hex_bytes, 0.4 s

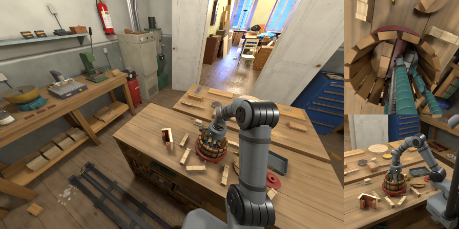R 262 681 449, 0 100 1, 53 1 -85, 56. Base. Camera 761, 0 66 75, 100 0 0

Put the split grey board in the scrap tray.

7FF8068477F67F97E9900800800800
